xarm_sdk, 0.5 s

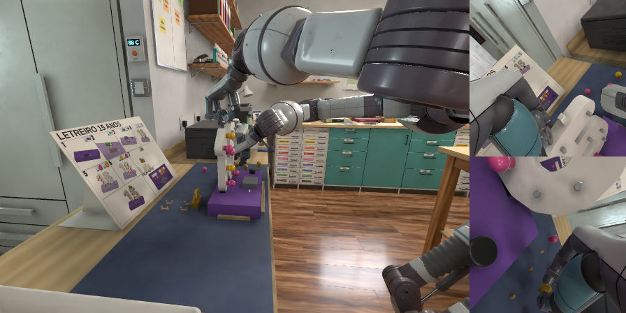R 795 -227 58, 11 -58 -81, 98 17 1, 5, tips 21 39 153, 24 74 156, 9 54 93. L 820 -24 248, 1 0 -100, -91 42 -1, 0, tips 30 -54 100, 26 -60 154, 8 -55 93. Base. Camera 683 716 354, 12 -96 -27, -99 -13 0
right.set_servo_cartesian([795.3, -227.2, 57.8, 179.3, 36.4, 99.6])
right.set_gripper_position(37)
right.move_thumb(21.2, 38.8, 153.4)
right.move_index(23.7, 74.3, 155.5)
right.move_middle(8.9, 54.4, 93.2)
left.set_servo_cartesian([819.8, -24.0, 248.4, -179.5, 0.1, -114.9])
left.set_gripper_position(0)
left.move_thumb(29.6, -54.3, 99.9)
left.move_index(25.8, -59.7, 153.6)
left.move_middle(8.1, -54.7, 93.2)
base.move(0.0, 0.0, 0.0)

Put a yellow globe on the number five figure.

right.set_servo_cartesian([702.5, -181.4, 127.6, 176.5, 40.5, 124.3])
right.set_gripper_position(0)
right.move_thumb(23.6, 52.5, 148.8)
right.move_index(26.0, 61.3, 151.2)
right.move_middle(8.9, 53.7, 86.2)
left.set_servo_cartesian([819.3, -24.1, 248.7, -179.5, 0.2, -114.9])
left.move_thumb(29.7, -54.9, 100.0)
left.move_index(26.2, -58.8, 153.5)
left.move_middle(8.1, -54.7, 93.1)
base.move(0.1, 0.0, 0.0)
